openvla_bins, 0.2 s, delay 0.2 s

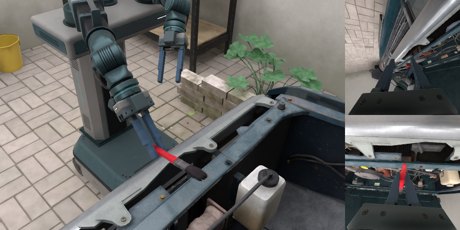R -33 83 733, 47 88 -4, 77 -39 51, 13. L -10 -108 952, -10 97 -23, 95 3 -32, 44. Camera 1497, 0 -78 -62

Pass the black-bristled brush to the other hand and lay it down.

127 123 133 119 103 120 0 127 130 121 124 146 126 140
